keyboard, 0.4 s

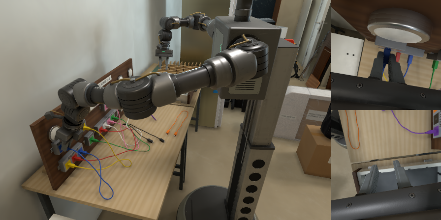R -13 471 1435, -5 96 -27, -98 0 18, 32. L -401 557 698, -41 91 11, 26 0 96, 12. Base. Camera 1572, 0 49 87, 100 0 0

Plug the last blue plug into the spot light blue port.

R> a1 f2 s7 q2 L> z20
